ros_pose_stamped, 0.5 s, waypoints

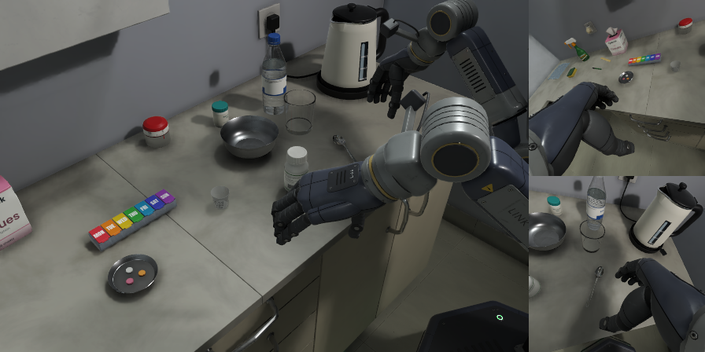R 303 -381 917, 27 17 -95, -2 -98 -18, 79, tips 15 0 124, 21 93 125, 4 94 125, -12 95 122, -28 96 106. L 582 -5 991, 1 -17 -99, -92 39 -8, 79, tips 15 0 124, 21 -93 125, 4 -94 125, -12 -94 122, -28 -96 106. Camera 765 431 1475, -18 -74 -64, -97 25 -2
right_pose: {position: {x: 0.3028, y: -0.3808, z: 0.9166}, orientation: {x: -0.987, y: 0.022, z: -0.133, w: 0.090}}
right_gripper: {position: 0.0793}
right_thumb: {thumb_x: 0.0152, thumb_y: -0.0005, thumb_z: 0.1243}
right_index: {index_x: 0.0210, index_y: 0.0935, index_z: 0.1255}
right_middle: {middle_x: 0.0040, middle_y: 0.0942, middle_z: 0.1253}
right_ring: {ring_x: -0.0125, ring_y: 0.0946, ring_z: 0.1217}
right_little: {little_x: -0.0281, little_y: 0.0964, little_z: 0.1063}
left_pose: {position: {x: 0.5819, y: -0.0046, z: 0.9905}, orientation: {x: 0.547, y: -0.833, z: 0.075, w: 0.041}}
left_gripper: {position: 0.0790}
left_thumb: {thumb_x: 0.0152, thumb_y: 0.0002, thumb_z: 0.1244}
left_index: {index_x: 0.0210, index_y: -0.0935, index_z: 0.1255}
left_middle: {middle_x: 0.0040, middle_y: -0.0941, middle_z: 0.1253}
left_ring: {ring_x: -0.0125, ring_y: -0.0943, ring_z: 0.1216}
left_little: {little_x: -0.0281, little_y: -0.0964, little_z: 0.1063}

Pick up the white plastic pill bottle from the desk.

right_pose: {position: {x: 0.3502, y: -0.3840, z: 0.8950}, orientation: {x: -0.929, y: -0.107, z: -0.321, w: 0.152}}
right_gripper: {position: 0.0636}
right_thumb: {thumb_x: 0.0146, thumb_y: 0.0028, thumb_z: 0.1239}
right_index: {index_x: 0.0210, index_y: 0.0901, index_z: 0.1251}
right_middle: {middle_x: 0.0040, middle_y: 0.0902, middle_z: 0.1253}
right_ring: {ring_x: -0.0125, ring_y: 0.0905, ring_z: 0.1217}
right_little: {little_x: -0.0271, little_y: 0.0924, little_z: 0.1083}
left_pose: {position: {x: 0.5652, y: -0.0403, z: 1.0059}, orientation: {x: 0.310, y: -0.944, z: 0.114, w: -0.021}}
left_gripper: {position: 0.0594}
left_thumb: {thumb_x: 0.0152, thumb_y: -0.0105, thumb_z: 0.1244}
left_index: {index_x: 0.0210, index_y: -0.0852, index_z: 0.1256}
left_middle: {middle_x: 0.0041, middle_y: -0.0845, middle_z: 0.1254}
left_ring: {ring_x: -0.0125, ring_y: -0.0846, ring_z: 0.1216}
left_little: {little_x: -0.0272, little_y: -0.0864, little_z: 0.1091}
